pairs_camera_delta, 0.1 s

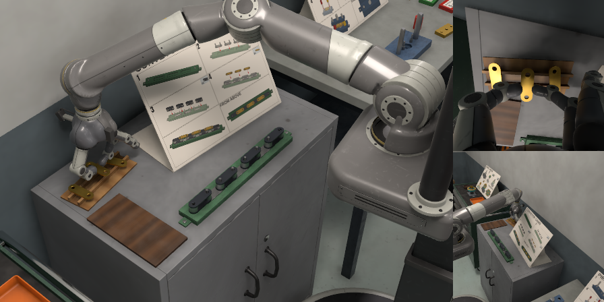R -324 42 1689, 0 74 67, 52 -57 63, 16, tips 0 -23 158, 30 113 167, 0 16 161, -30 115 165. Base. Camera 1210, 0 -74 -67

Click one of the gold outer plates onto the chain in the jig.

position x=+0 y=-9 z=-8 rotation rx=+0.0 ry=+0.0 rz=-0.1 grip=-15 thumb thumb_x=+0 thumb_y=+6 thumb_z=-3 index index_x=+0 index_y=+4 index_z=-4 middle middle_x=+0 middle_y=-9 middle_z=-5 ring ring_x=+0 ring_y=-3 ring_z=+2 | base forward=+0 left=+0 turn_left=+0.0
